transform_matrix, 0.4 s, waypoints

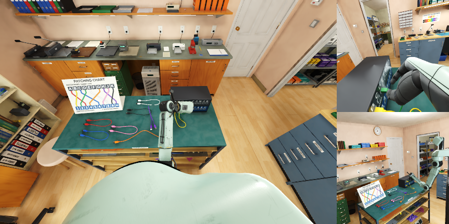R 521 -454 1025, 53 -43 -73, -63 -77 1, 9, tips 19 37 148, 21 76 150, 8 54 87, -13 48 80. Base. Head -31 52. Camera 94 -39 1676, 53 -32 -79, -51 -86 0
matrix: 0.568 -0.633 0.525 0.521 -0.461 -0.774 -0.435 -0.454 0.682 0.005 -0.731 1.025; gripper: 0.009; thumb: 0.019 0.037 0.148; index: 0.021 0.076 0.150; middle: 0.008 0.054 0.087; ring: -0.013 0.048 0.080
base: 0.000 0.000 0.000
head: -0.539 0.907

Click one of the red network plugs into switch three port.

matrix: 0.569 -0.633 0.524 0.509 -0.461 -0.774 -0.434 -0.445 0.681 0.005 -0.732 1.042; thumb: 0.018 0.037 0.148; index: 0.022 0.076 0.150; middle: 0.008 0.052 0.089
